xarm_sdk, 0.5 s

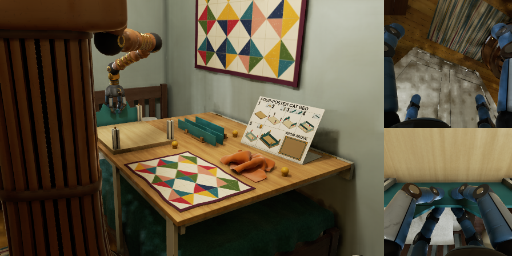R 796 -237 115, 4 -1 -100, 42 91 1, 27, tips 0 -23 178, 22 0 178, -1 23 178, -23 0 178. L 664 328 40, 0 0 -100, 0 -100 0, 195, tips 0 110 179, 110 0 179, 0 -110 179, -110 0 179. Base. Camera -1393 -290 645, 94 -20 -29, -20 -98 2
right.set_servo_cartesian([795.6, -236.6, 114.8, 179.4, 2.1, 155.2])
right.set_gripper_position(116)
right.move_thumb(0.0, -23.4, 178.2)
right.move_index(22.1, -0.2, 177.8)
right.move_middle(-0.9, 22.8, 177.8)
right.move_ring(-23.2, 0.3, 178.4)
left.set_servo_cartesian([664.1, 327.5, 39.7, -179.9, -0.1, 0.0])
left.set_gripper_position(850)
left.move_thumb(0.0, 109.7, 178.8)
left.move_index(109.8, 0.0, 178.8)
left.move_middle(0.0, -109.8, 178.8)
left.move_ring(-109.8, 0.0, 178.8)
base.move(0.0, 0.0, 0.0)

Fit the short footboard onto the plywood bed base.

right.set_servo_cartesian([796.1, -236.3, 122.8, 179.4, 2.1, 155.2])
right.set_gripper_position(123)
right.move_thumb(0.0, -24.2, 178.7)
right.move_index(24.0, 0.0, 178.1)
right.move_middle(-0.7, 24.5, 178.1)
right.move_ring(-23.8, -0.3, 179.1)
left.set_servo_cartesian([664.2, 327.6, 39.3, -179.9, -0.1, 0.0])
base.move(-0.1, -0.1, 0.0)
